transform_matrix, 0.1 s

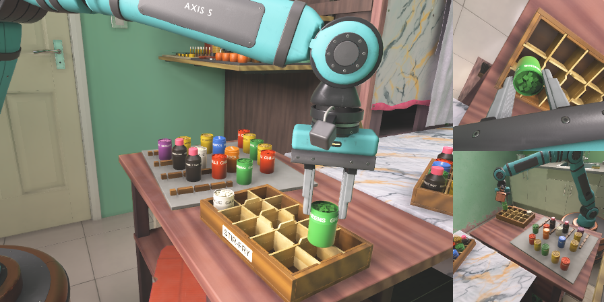R 672 -566 118, 0 0 -100, -75 66 0, 40. Camera 332 -891 347, 44 84 -31, 89 -46 2
matrix: -0.662 -0.750 0.001 0.672 -0.750 0.662 -0.002 -0.566 0.001 -0.002 -1.000 0.118; gripper: 0.040

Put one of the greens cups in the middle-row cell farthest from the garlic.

matrix: -0.662 -0.750 0.001 0.672 -0.750 0.662 -0.002 -0.565 0.001 -0.002 -1.000 0.108; gripper: 0.036
